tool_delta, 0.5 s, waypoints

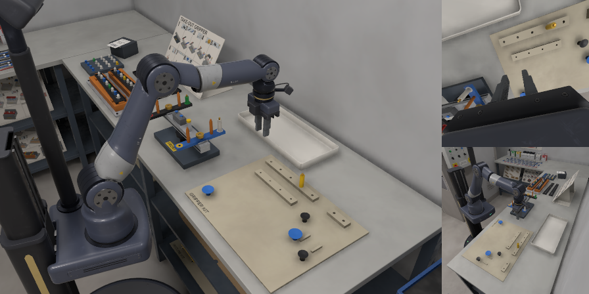R 114 768 1141, 0 100 1, 54 1 -84, 30. Camera 972, -2 59 81, 100 3 0

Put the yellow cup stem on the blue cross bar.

R552609533499500500500
